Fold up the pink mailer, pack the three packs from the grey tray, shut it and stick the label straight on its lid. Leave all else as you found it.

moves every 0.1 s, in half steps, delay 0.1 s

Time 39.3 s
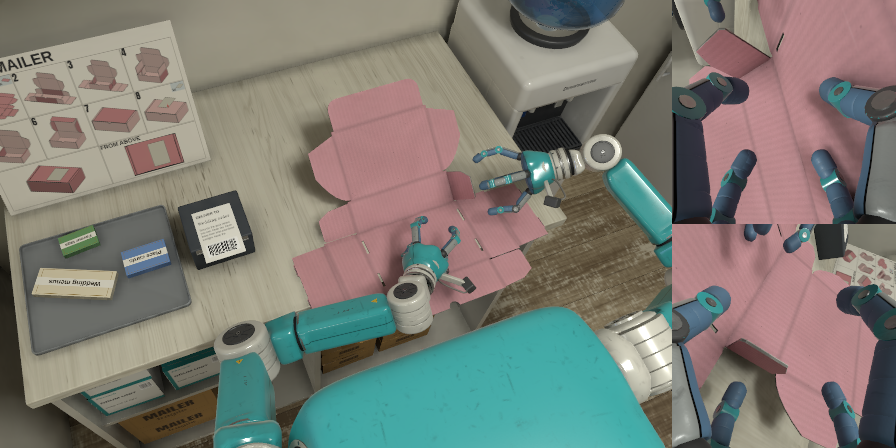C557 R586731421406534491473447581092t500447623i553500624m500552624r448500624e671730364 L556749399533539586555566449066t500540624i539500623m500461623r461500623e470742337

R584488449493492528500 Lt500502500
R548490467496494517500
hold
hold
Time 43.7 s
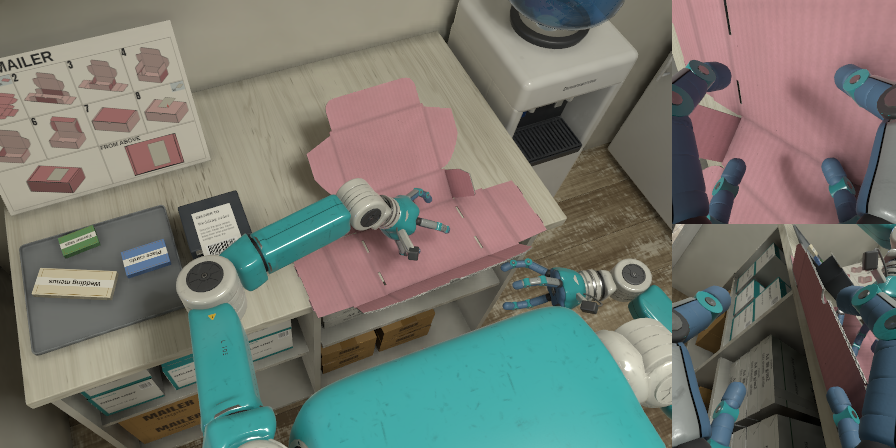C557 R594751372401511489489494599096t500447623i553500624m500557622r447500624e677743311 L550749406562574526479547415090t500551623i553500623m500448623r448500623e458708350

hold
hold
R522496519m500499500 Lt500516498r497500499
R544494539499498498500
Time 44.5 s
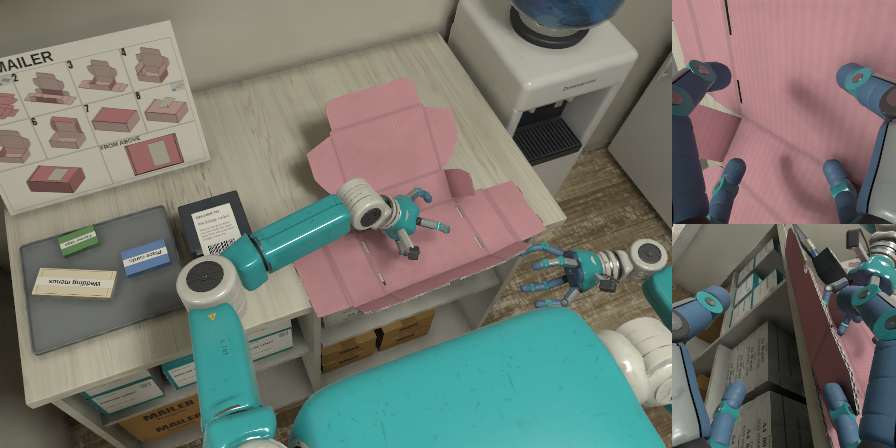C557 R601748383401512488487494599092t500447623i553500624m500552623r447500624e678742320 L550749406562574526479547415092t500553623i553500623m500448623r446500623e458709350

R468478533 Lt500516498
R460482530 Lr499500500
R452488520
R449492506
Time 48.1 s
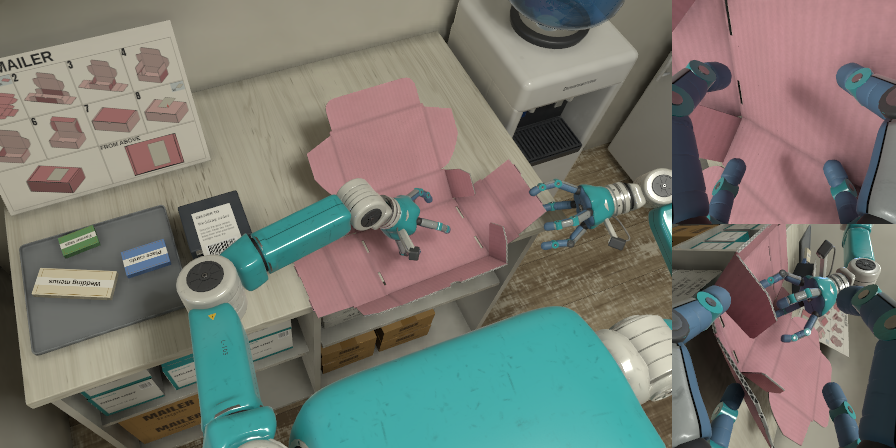C557 R600726401405526481468432566093t500447623i553500624m500553623r446500623e675739347 L550749406562574526479548415092t500552623i553500623m500447623r446500623e458708350

R420464470503490490500r502500500e498478539 Lt500515498
R416484465503492490500
R416500463503494490500 Lr498500500
R416514465503496490500
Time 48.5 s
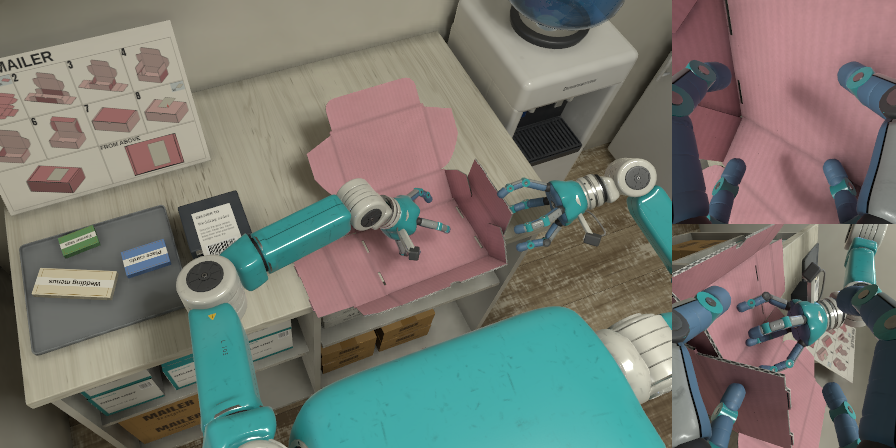C557 R583722393409534476459434562093t500447623i553500624m500553623r447500623e674735356 L550749406562574526479548415093t500553623i553500623m500447623r446500624e458708350

R431520470502498493500
R487494494
R548462518500500500500r500500501
R577446533 Lr499500500
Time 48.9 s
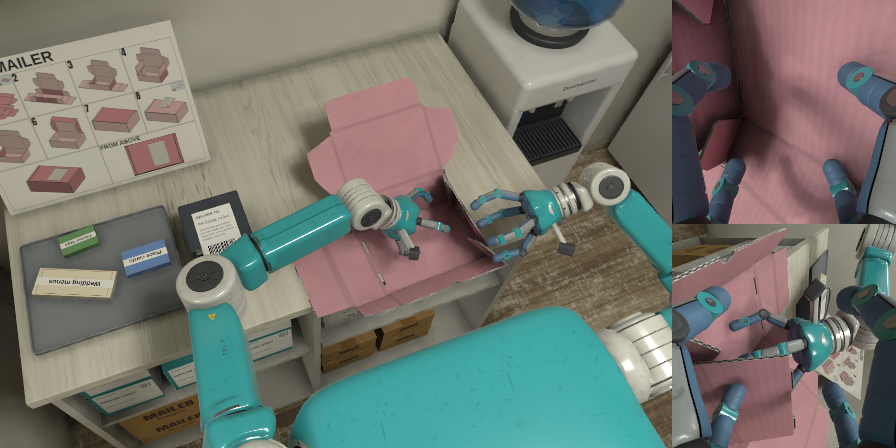C557 R579721392410537476456434561093t500447623i553500624m500553623r447500623e673733358 L550749406562574526479547415093t500553623i553500623m500447623r446500623e458708350

R579442539r501500501
R577442540
R566446539501498497500
R502468540506492483500r500500499
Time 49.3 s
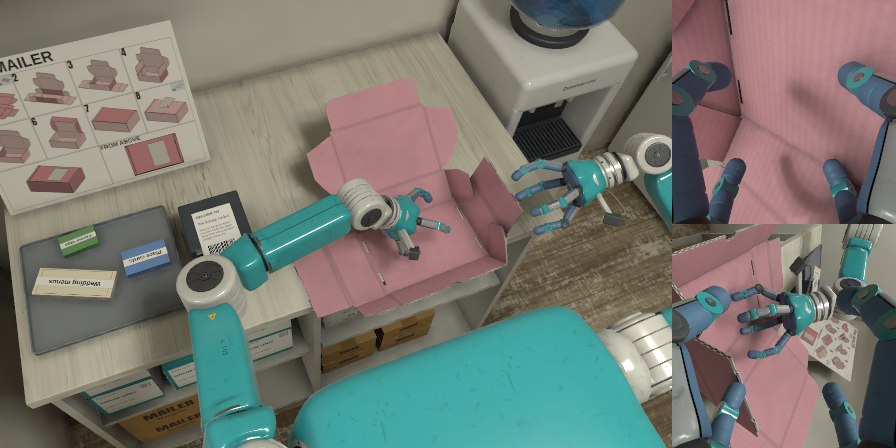C557 R595709400411538475455434561093t500447623i553500624m500553623r448500624e676726360 L550749406562574526479547415093t500553623i553500623m500447623r446500623e458708350

R434490540511484468500r499500500 L499510496
R401504537513482461500 L499494496t500513498r500500499
R399512534514484458500 L493474494500500500500
R404530523514492463500 L457456482503492490500t500508499r501500500
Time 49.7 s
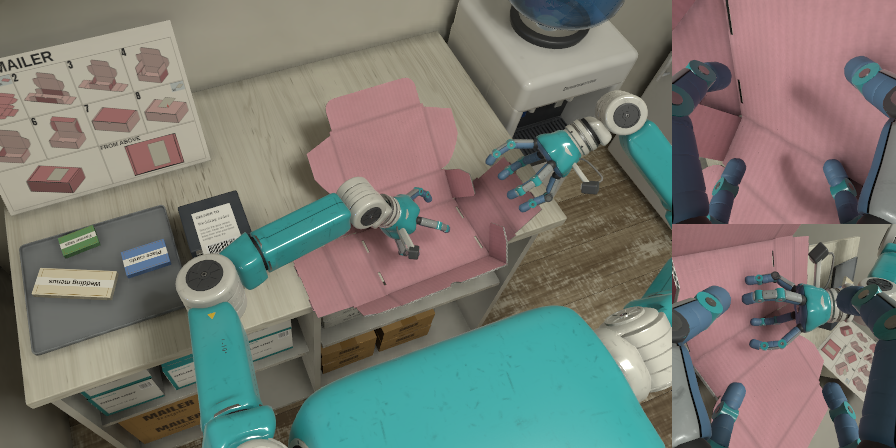C557 R578710408428563470432445548093t500447623i553500624m500553623r447500623e664712382 L549747406562575525478547414103t500564622i553500623m500447623r446500623e458707350

R409552513514498469500 L413450468504482482500t500493501
R416570504511500479500 L391452460504476475500t500489502e379504434
R429580499507500485500 L390454462504476475500t500489501
R440588495505500490500 L392466479505474474500
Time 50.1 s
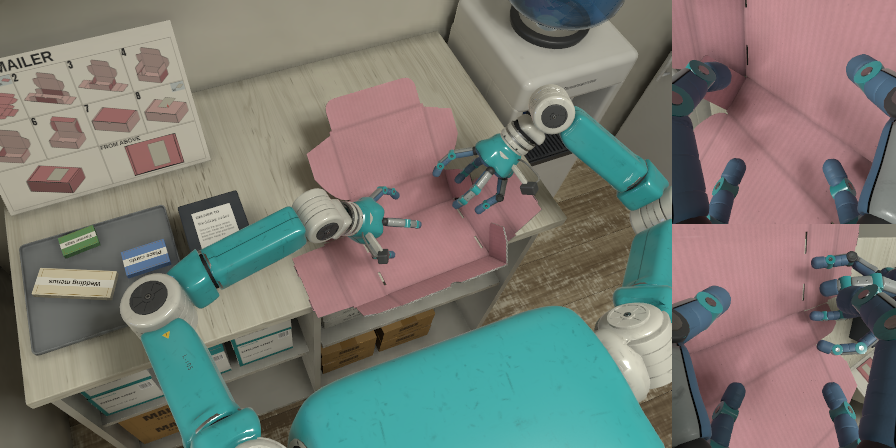C557 R560725411441577474422455544093t500447623i553500624m500553623r447500624e650714392 L528736399568563538501551414095t500556623i553500623m500447623r447500623e434708337

R446586493504500494500 L390484498507472472500t500497500
R467556493 L390500520510470469500
R490518495 L395512533511468468500
L431510526509478478500
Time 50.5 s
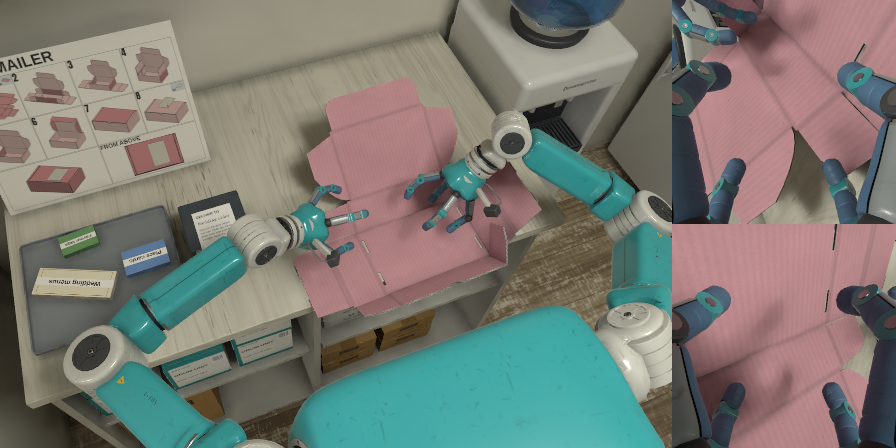C557 R553738410444579475421457543093t500447623i553500624m500553623r447500624e644720392 L505735403569544557532552421092t500553623i553500623m500447623r447500623e420716318

L474502510
R502498499
hold
R499500498 L501502497
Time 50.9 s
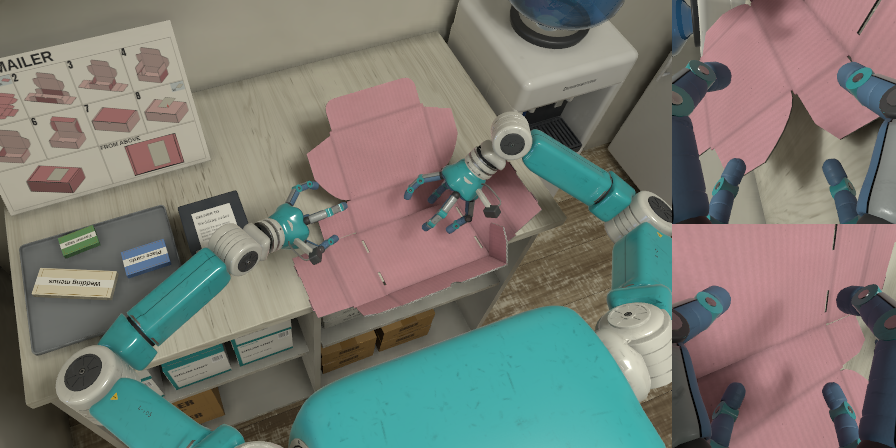C557 R553738410443579475421456543093t500447623i553500624m500553623r447500624e645720392 L501736404569541560537552423092t500553623i553500623m500447623r447500623e419718316

R491518493 L502528499
R481538488 L500556500
R481540490 L500544500
R487534494 L503514501
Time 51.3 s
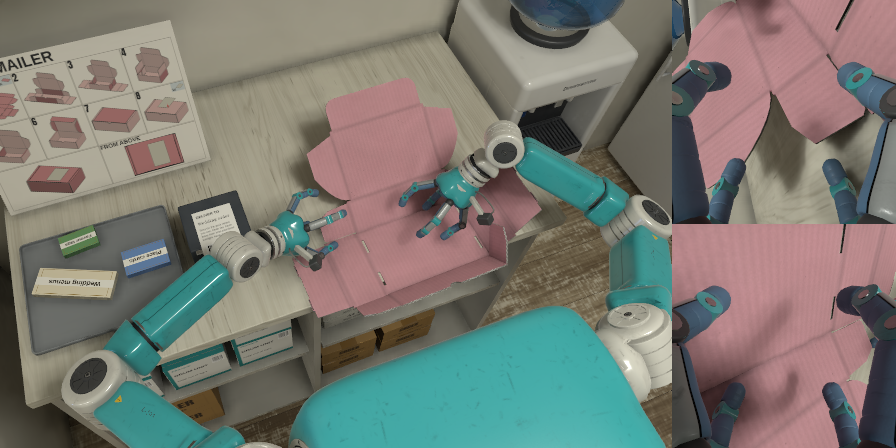C557 R550744408443579475421456543093t500447623i553500624m500553623r447500624e643724391 L501744404569541560536552423092t500553623i553500623m500447623r447500623e420722315

R496528495 L526496507
R499522496 L551490515
R501518497r499500500 L549482505
R501518497 L536474487
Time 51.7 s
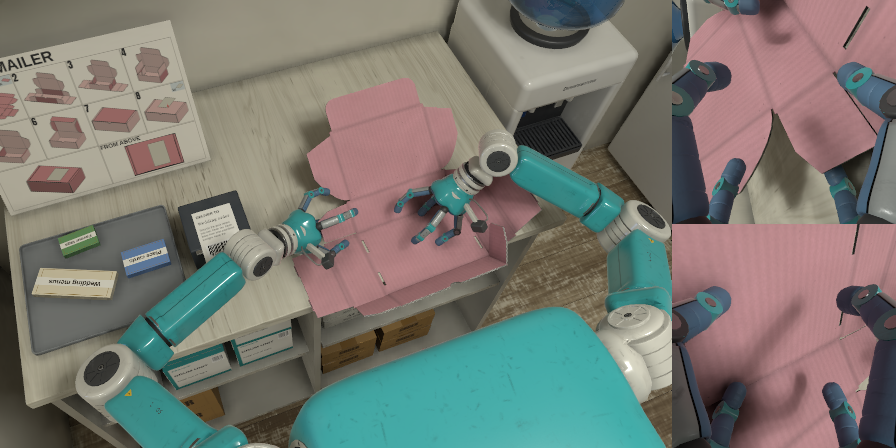C557 R549747408443579476421456542092t500447623i553500624m500553623r448500623e642725391 L509743406569541560536553423092t500553623i553500623m500447623r447500623e424724320

L526468473e500500500
L526470467r501500500e499502498
L533474468e504510500
Rt500499501r498500501 L541480472e515518507
